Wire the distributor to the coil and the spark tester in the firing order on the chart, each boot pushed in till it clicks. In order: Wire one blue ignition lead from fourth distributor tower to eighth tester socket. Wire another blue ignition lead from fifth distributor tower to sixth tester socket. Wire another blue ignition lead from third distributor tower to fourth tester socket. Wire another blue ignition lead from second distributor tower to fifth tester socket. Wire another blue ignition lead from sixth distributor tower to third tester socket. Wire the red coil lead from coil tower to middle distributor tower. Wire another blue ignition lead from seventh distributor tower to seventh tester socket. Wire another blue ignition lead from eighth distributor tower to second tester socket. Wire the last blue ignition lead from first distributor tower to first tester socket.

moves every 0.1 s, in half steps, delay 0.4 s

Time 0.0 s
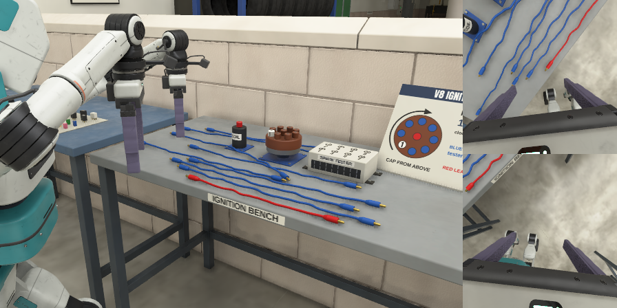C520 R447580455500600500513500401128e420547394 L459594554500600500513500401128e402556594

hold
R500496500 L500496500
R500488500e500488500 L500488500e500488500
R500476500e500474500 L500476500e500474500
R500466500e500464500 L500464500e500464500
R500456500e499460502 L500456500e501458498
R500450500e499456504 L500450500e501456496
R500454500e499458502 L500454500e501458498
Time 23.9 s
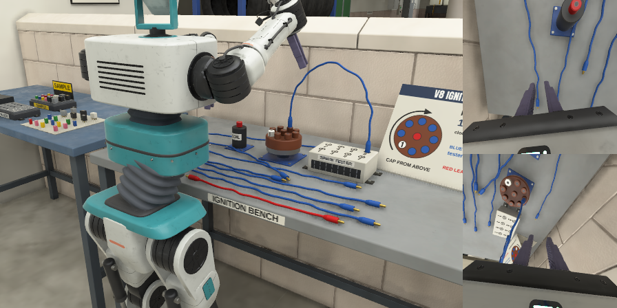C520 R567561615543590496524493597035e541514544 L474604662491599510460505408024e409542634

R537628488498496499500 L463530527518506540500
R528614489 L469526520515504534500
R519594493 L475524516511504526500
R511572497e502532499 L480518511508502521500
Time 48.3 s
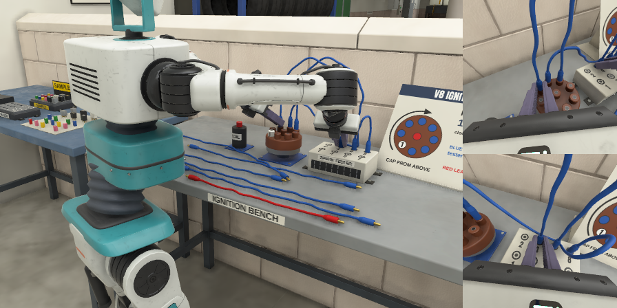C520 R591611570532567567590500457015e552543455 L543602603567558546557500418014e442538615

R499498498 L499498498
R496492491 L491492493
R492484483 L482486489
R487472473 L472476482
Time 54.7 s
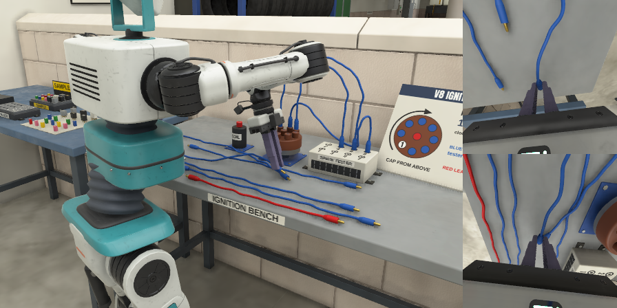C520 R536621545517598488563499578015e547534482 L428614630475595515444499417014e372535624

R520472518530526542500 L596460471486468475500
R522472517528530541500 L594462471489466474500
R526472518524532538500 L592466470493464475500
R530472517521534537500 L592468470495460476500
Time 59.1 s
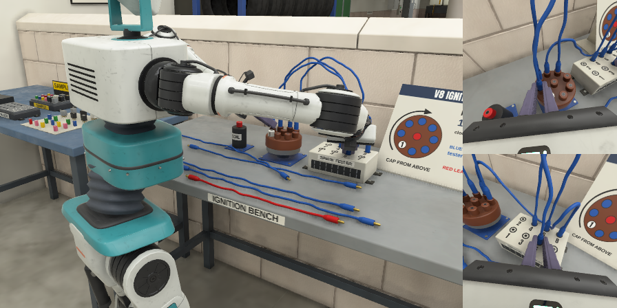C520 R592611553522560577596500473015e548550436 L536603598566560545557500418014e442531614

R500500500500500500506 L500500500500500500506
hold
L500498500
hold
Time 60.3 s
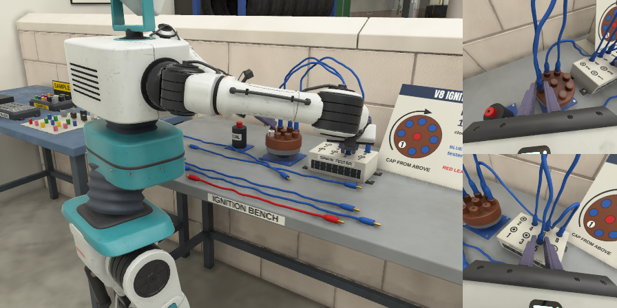C520 R591609550522560577596500473021e548549432 L534600597566560545557500418020e441528614

R474462461496496499500 L444474478490498526500
R460458459490494499500 L427478479485500537500
R445460468478488498500 L416488488482502547500
R436468477468482497500 L416500503481508553500
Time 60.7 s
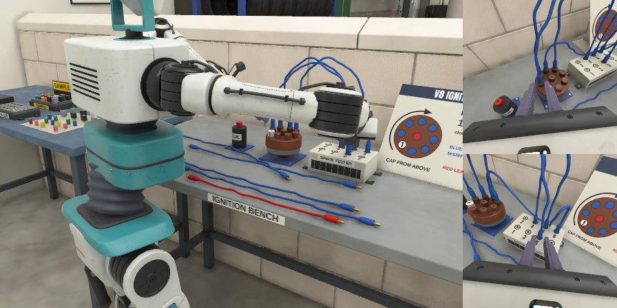C520 R588602543522560577596500473021e544546423 L526594592563564544557501418024e438522614

R436480492462478495500 L420510517478514554500
R435490502460478495500e522466546 L421516527477518552500
R437498509458480494500e530464563 L424518539480522548500e462510518
R442502513458482494500e531468580 L426520547482524547500
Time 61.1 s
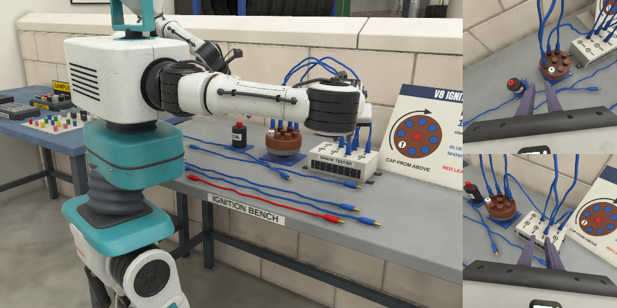C520 R577594535517571569598494481025e541542418 L509591589539585534553509416024e429515616

R445508518456482494500e530466592 L430520555485528546500
R448512521456482494500e525464603 L431522559486532542500
R450514523456484494500e517464613 L434522564488532540500
R451516525457484492500 L436520569493534538500
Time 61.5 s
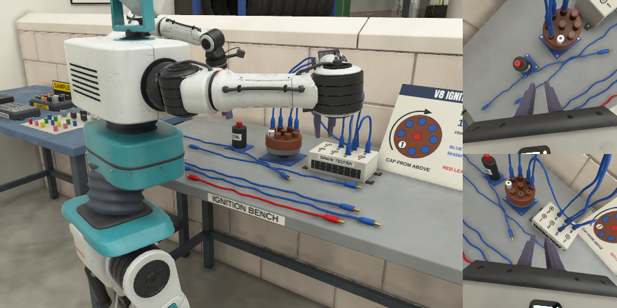C520 R564592536512588547599486499025e547535430 L492594597509598516535512407024e420517621

R457520527457484492500 L439522574496536536500
R459524528458486494500 L440522579498536537500
R460528530458488494500 L442522579500538535500
R465530529456488494500 L442522579503538534500e506510500
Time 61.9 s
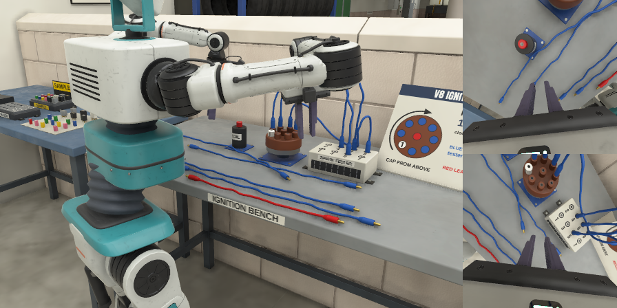C520 R553595541514598517597483517025e551528455 L477599611482598508507509401024e417522623

R467534528456488494500 L443526582503538532500e506508500
R469538527458490494500 L447526585506538531500e504510501
R474542524462492495500 L449530583508538529500e503516503
R480544517466492496500 L450534579511536528500e503518503
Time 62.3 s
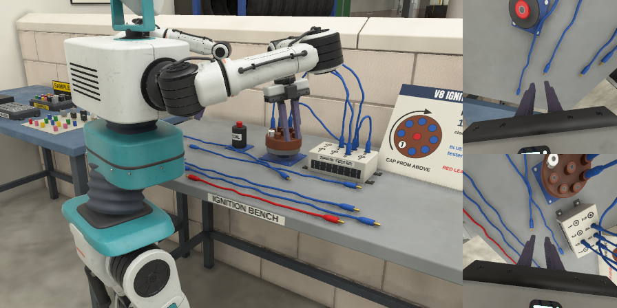C520 R543602548519597482593488533025e546526483 L463605631457589516474505404024e418525624

R489542509472494496500 L458538567510530524500
R496540501478496498500 L466538553508524517500
R501532496486496498500 L476532535507518512500
R502524494492498498500 L484526520504510507500
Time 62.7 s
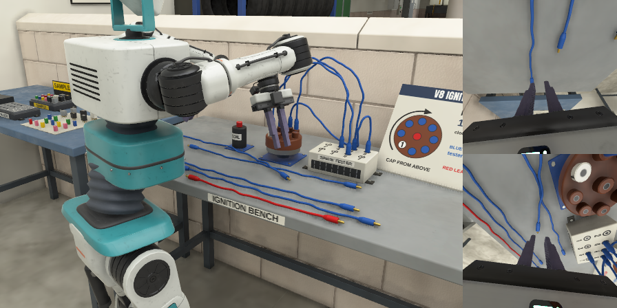C520 R538610552522588459591496541025e533534507 L452610646447578532451502413024e419529624

R501514496 L493516509
R502504499500500500500 L497506503502502501500
R502500501
hold
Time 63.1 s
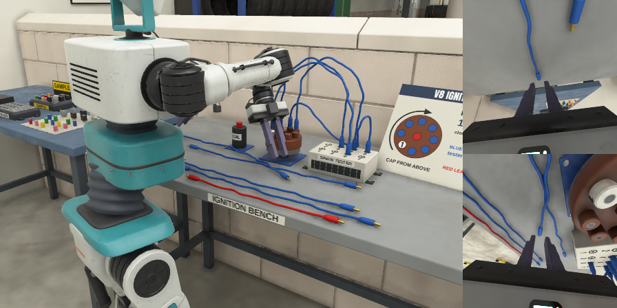C520 R538617552525582448590500543025e527541515 L447618655444571542439500420024e419533625

R501504498 L499504502
R508526488502498501500 L488522513500496500500
R515548475504498501500e523512477 L476542524500492500500
R514552473e521514477 L474546524500494500500
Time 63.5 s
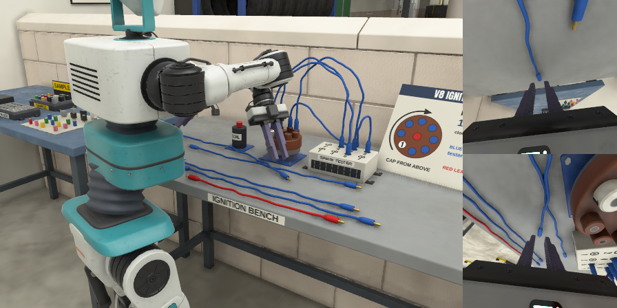C520 R538618552525582448590500543025e527541515 L446618655444570544439500421024e419533625

R510540478e512516487 L476536518e486532506
R506528487e507512491 L482524512500500500500
R505518491 L487516509
R502510494 L496508505
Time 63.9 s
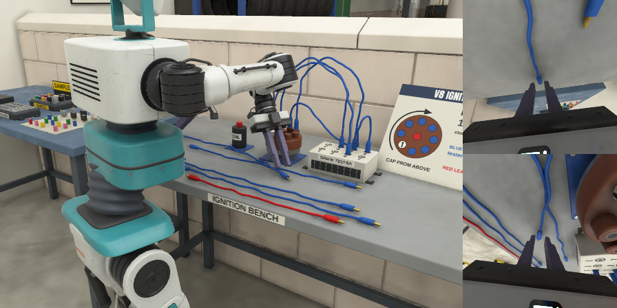C520 R541626547525583450590500544025e530544511 L442626659442570541442500419024e418537626

L499502502
R500502500500498500500
R500502500500498500475 L501500498500500500475
hold
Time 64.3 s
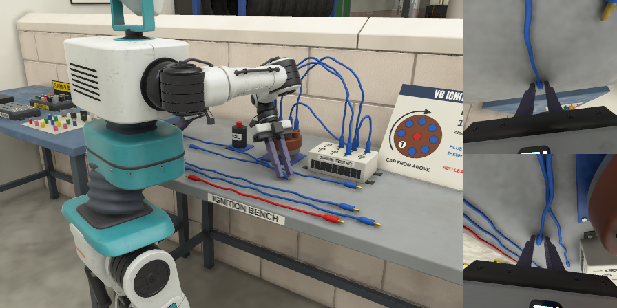C520 R542630545525583450590500544025e531545510 L439629661442570541442500419024e416541626

L500500500
hold
hold
hold
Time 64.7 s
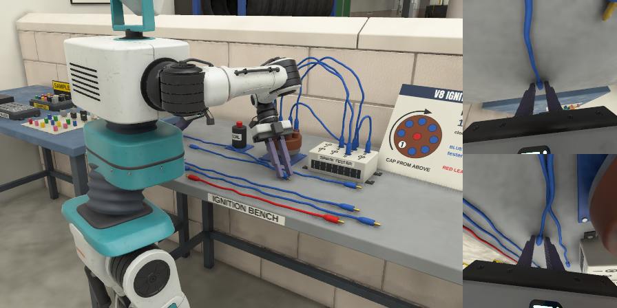C520 R541630545525583450589500545016e532545510 L439630661442570541442500419024e416541626

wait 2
R501494502510500503500 L505486495496498491500
R503484505519500506500 L510472488492496479500
R503466505525498507500 L518456474491492466500
R502454507531498509500 L529448458491488458500
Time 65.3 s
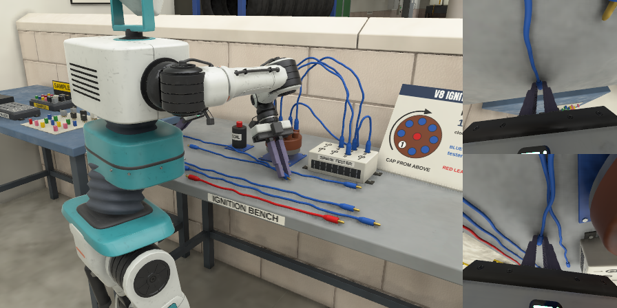C520 R541630545525583450590500545014e532545510 L439630661442570541442500419014e416541626

R507450506538498511500 L538448446493484452500
R510452507542498512500 L545452438495482453500
R510454507544498513500e539468393 L550456433495482453500
R512458508546498513500 L555460432495482453500e445490495
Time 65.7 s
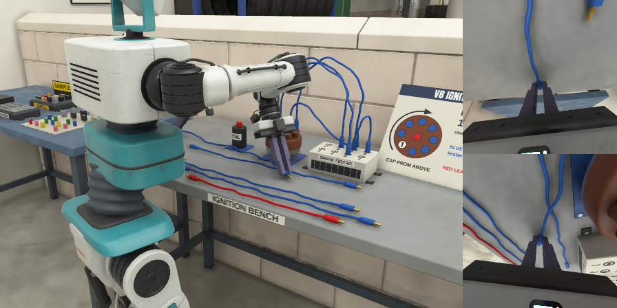C520 R542625546522590464589496545014e540538499 L442622657455582535446507416014e403534628

R513462506548500514500 L557464431493480452500e456490494
R515464506548500516500 L562466430495478453500
R515466504547502518500 L564468431494478455500
R517466505546504520500 L565468431492478454500
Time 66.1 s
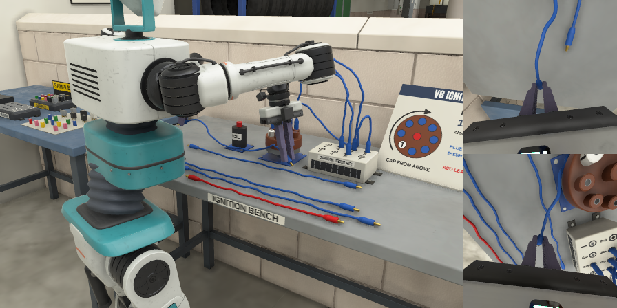C520 R544615548514599495589489545014e549532476 L453612644484594528462521410014e389532627

R520468504546506520500 L567468432492476456500
R522466504544510521500 L572468431491474458500
R524466503543512523500 L576470430491474460500e528492504
R529468502541514524500 L580472431488474463500e545486504
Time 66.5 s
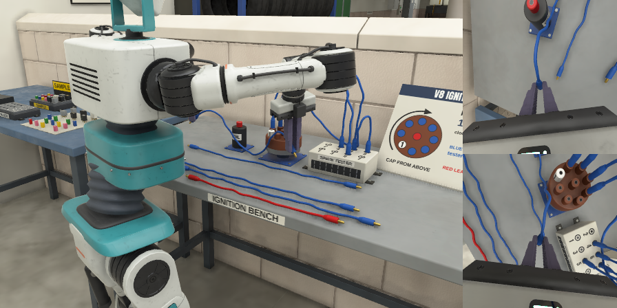C520 R547607549503595531591485539014e551536451 L466604628514596525486527405014e383532626

R536470498535522523500 L584472433487474467500e561488505
R545472496526530520500 L586472433486472469500e577486501
R554478495510536515500 L592474435486472477500
R558486494497540510500 L598476434487474486500
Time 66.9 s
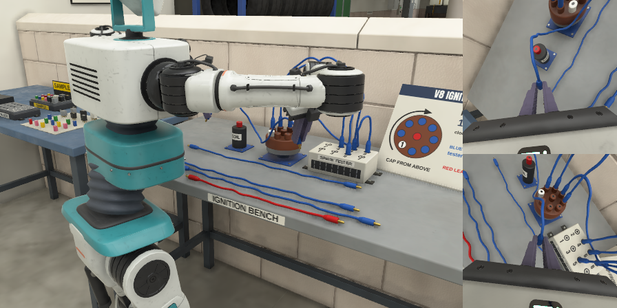C520 R552599550492580560596489527014e548542433 L482598613538589524513521403014e390530627

R557496498490544507500 L605480439488474492500
R556502501490548507500 L612482443488476497500
R554510509493548504500e512484531 L619486449488480499500e619492449
R551518517498544501500e512490537 L621494456488482497500e606500443
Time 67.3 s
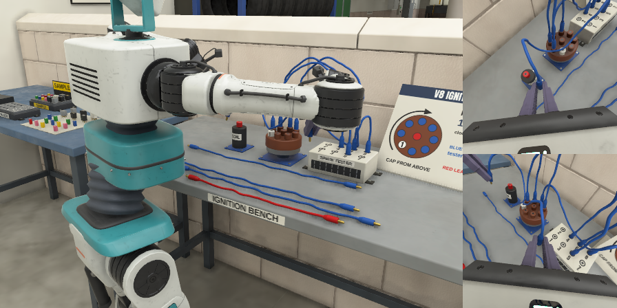C520 R562594549498569572600500503014e546543427 L502592599549583525536507407014e412526625

R546524530507534496500e510506532 L625502469492486491500e594510440
R538530536517520490500e506522523 L623510483500492485500e579516442
R526526532520508487500 L600516500514496481500
R518518526520502487500 L568520509523500479500
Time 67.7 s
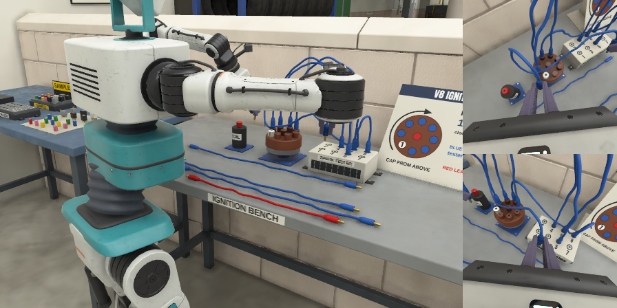C520 R574595550519574564595503469014e548540434 L527588586546585526552498415014e440525614

R509510519518502488500 L538518513524502482500
R504506514513500491500 L516514511518502487500
R502504507508500494500 L505506505510500493500
hold
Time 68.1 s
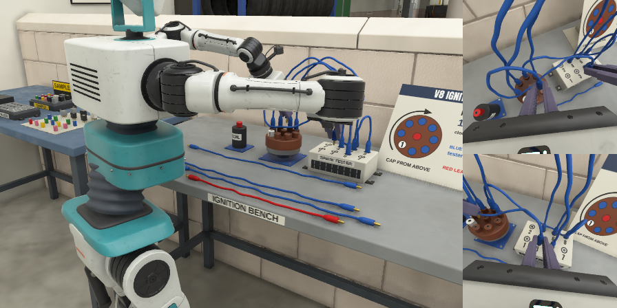C520 R582601557532565569590501457014e549545437 L550591583552579532557495418014e454529603

hold
hold
hold
hold
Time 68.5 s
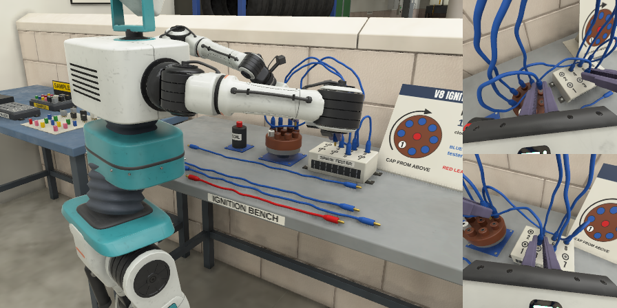C520 R583602559536557574590500457014e549549437 L554593585558571540557500418014e455530602

L499500502
L501502504
hold
hold
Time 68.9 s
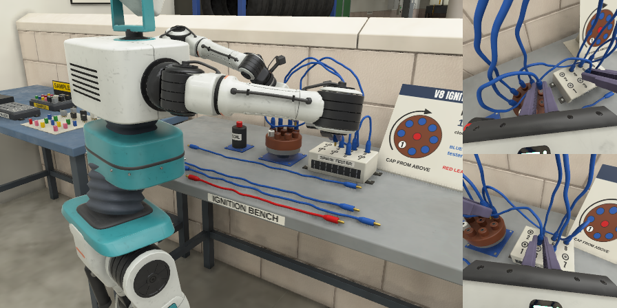C520 R583602559536557574590500457014e549549436 L554593585558571540557500418014e455530602

hold
R500512500502500501500 L500514500501500498500
R500524500504500499500 L500530500503500497500
R500528500 L500534500503502497500
